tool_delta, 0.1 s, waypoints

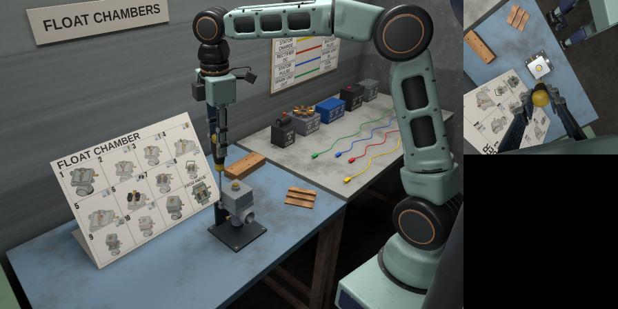R -45 423 747, -1 100 0, 43 0 -90, 31. Base. Camera 719, -1 52 86, 100 3 0

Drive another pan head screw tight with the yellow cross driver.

R501500503500501523491 B500499500
